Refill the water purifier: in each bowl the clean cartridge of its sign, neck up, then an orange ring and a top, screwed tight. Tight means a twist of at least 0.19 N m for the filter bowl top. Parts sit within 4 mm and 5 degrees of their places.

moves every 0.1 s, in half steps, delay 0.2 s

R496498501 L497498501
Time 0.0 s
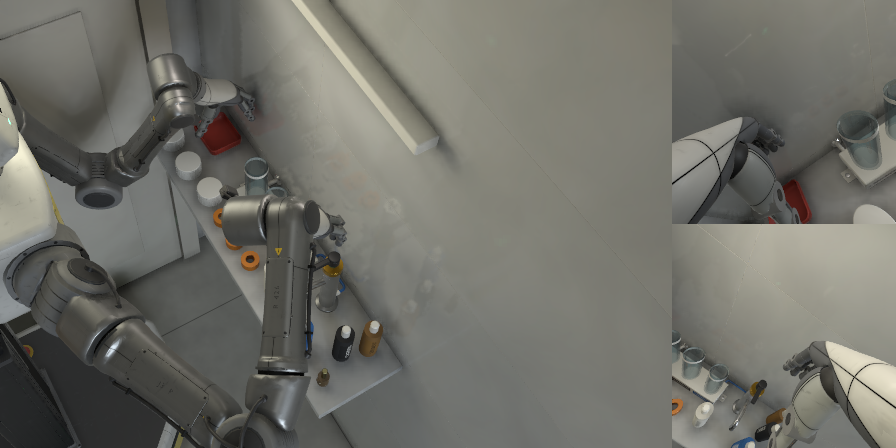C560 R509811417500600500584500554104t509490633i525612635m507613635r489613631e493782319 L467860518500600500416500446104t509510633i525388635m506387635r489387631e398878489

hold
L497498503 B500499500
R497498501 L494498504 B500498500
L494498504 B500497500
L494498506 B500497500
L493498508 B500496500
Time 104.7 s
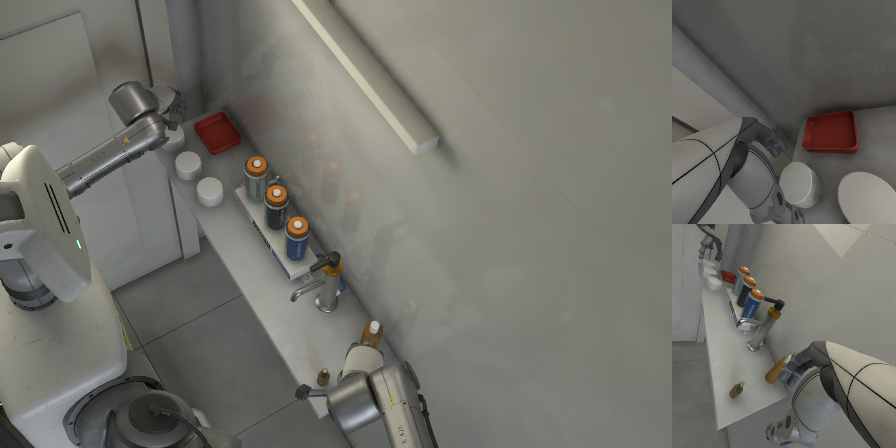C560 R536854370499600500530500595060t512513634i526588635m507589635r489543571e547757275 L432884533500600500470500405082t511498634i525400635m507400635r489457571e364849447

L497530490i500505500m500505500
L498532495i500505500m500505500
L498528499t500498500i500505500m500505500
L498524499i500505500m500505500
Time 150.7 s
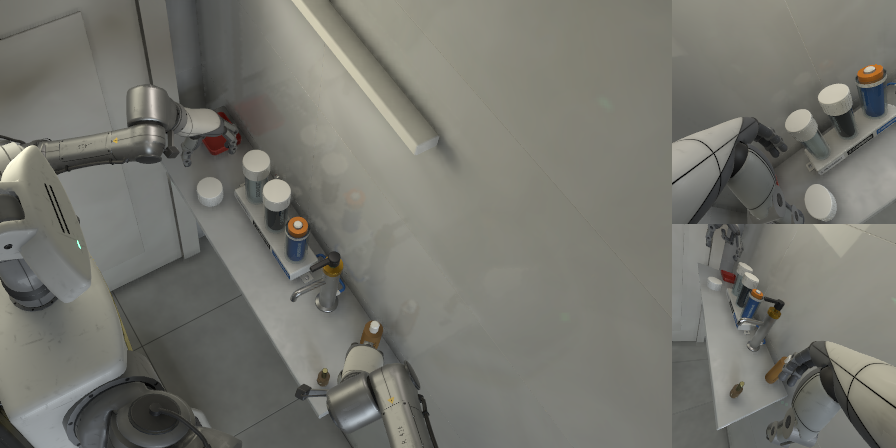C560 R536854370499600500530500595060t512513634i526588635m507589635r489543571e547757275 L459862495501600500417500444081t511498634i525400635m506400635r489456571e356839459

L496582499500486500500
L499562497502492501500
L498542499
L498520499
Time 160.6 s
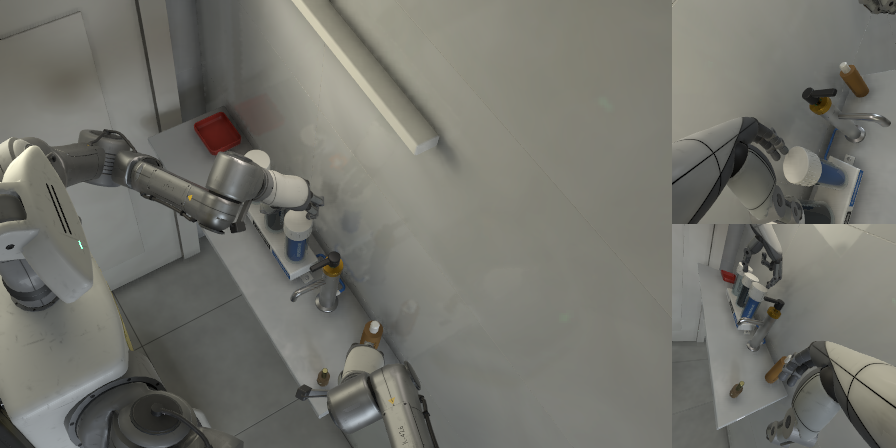C560 R536854370499600500530500595060t512513634i526588635m507589635r489543571e547757275 L503849456497595530401500489067t512491634i525407635m507407636r489456571e408837474

L487504470
L476504471i502501500
L466504477499500502500
L459504490
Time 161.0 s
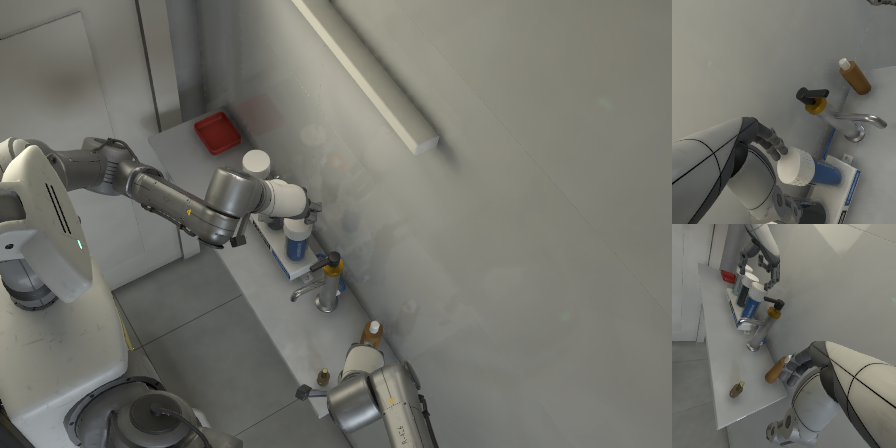C560 R536854370499600500530500595060t512513634i526588635m507589635r489543571e547757275 L502850452497595531401501486068t512491634i524406635m507407636r489457571e409839471

L458504504499500504500
L464504517499498504500i501505500
L470504530
L482506538499498502500i500505501
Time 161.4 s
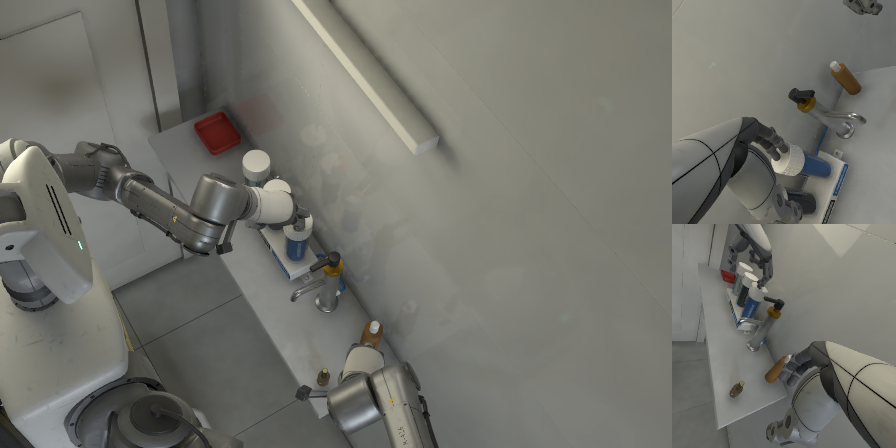C560 R536854370499600500530500595060t512513634i526588635m507589635r489543571e547757275 L495850450497595531401501485069t512491634i526404635m507407636r489457571e403840471

L494506542i500505501
L508506539i499503501
L518506534501498504500
L527506524
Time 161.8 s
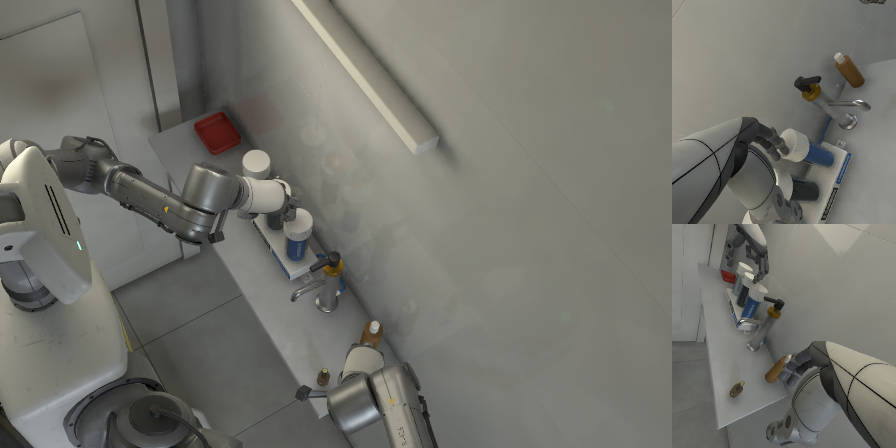C560 R536854370499600500530500595060t512513634i526588635m507589635r489543571e547757275 L493850457497595530401502484066t512491634i527409636m507407636r489457571e398838474

L535506514499496502500i500498500
L536506500
L534506487i501494500
L526506473501498503500i501493500
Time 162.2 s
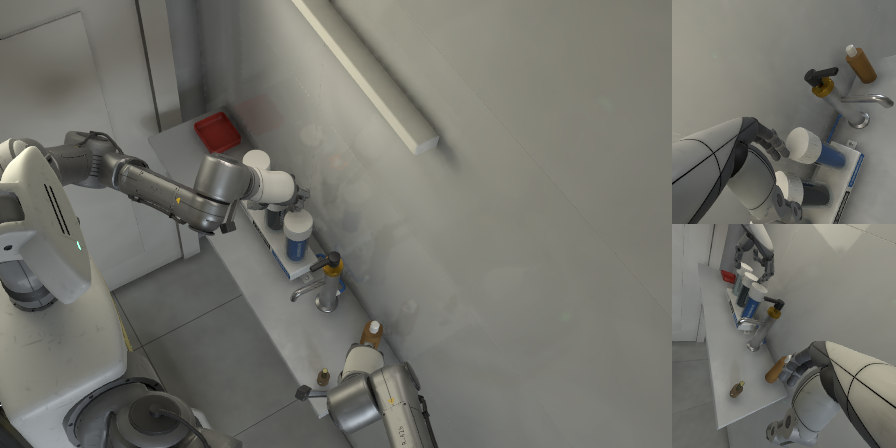C560 R536854370499600500530500595060t512513634i526588635m507589635r489543571e547757275 L499850461496595530402501482064t512491634i525414635m507407636r489457571e404837474

L519504464i502492500
L506504460i502493500
L493504459499500502500i502494500
L480504466i502496500e502508488
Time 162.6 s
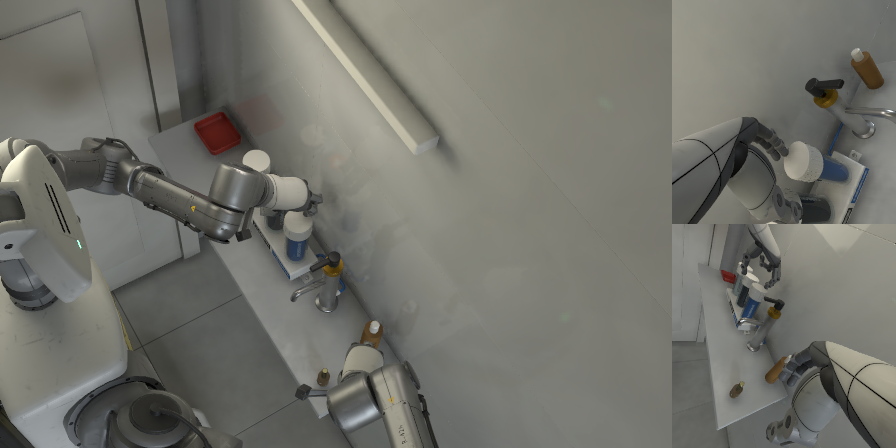C560 R536854370499600500530500595060t512513634i526588635m507589635r489543571e547757275 L504850456495595531402501480067t512491634i525409635m507407636r489457571e411839470

L472504471497500501500e492506493
L464502483497498501500i501502500
L457502496499498502500i501504500
L459502509i500508501
